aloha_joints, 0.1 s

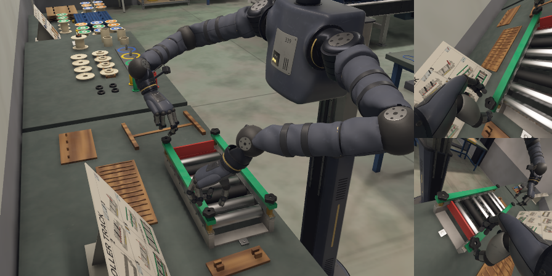R joints 62 48 -74 94 107 -76 -76, 459 -164 153, 0 0 -100, -42 91 0, 41, tips 14 19 124, 23 74 125, 6 75 125, -10 40 66, -21 39 60. L joints 67 75 -90 121 57 -40 26, 455 262 151, -1 1 -100, -85 52 1, 40, tips 15 -19 124, 24 -74 125, 6 -74 125, -10 -40 66, -22 -39 60. Torso joints 828. Base. Camera 756 1094 830, -29 -82 -49, -94 34 -2
[1.174, 1.309, -1.578, 2.118, 0.995, -0.703, 0.461, 0.42, 0.015, -0.019, 0.124, 0.024, -0.074, 0.125, 0.006, -0.074, 0.125, -0.010, -0.040, 0.066, -0.022, -0.039, 0.060, 1.085, 0.829, -1.283, 1.643, 1.869, -1.319, -1.325, 0.42, 0.014, 0.019, 0.124, 0.023, 0.074, 0.125, 0.006, 0.075, 0.125, -0.010, 0.040, 0.066, -0.021, 0.039, 0.060, 0.828, 0.000, 0.000, 0.000]

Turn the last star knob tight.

[1.109, 1.273, -1.523, 2.196, 0.700, -0.905, 0.967, 0.42, 0.015, -0.019, 0.124, 0.024, -0.074, 0.125, 0.006, -0.075, 0.125, -0.010, -0.040, 0.067, -0.021, -0.039, 0.060, 1.129, 0.731, -1.311, 1.537, 1.887, -1.517, -1.587, 0.42, 0.015, 0.018, 0.124, 0.024, 0.074, 0.125, 0.006, 0.075, 0.126, -0.010, 0.040, 0.066, -0.021, 0.039, 0.060, 0.828, 0.000, 0.000, 0.000]
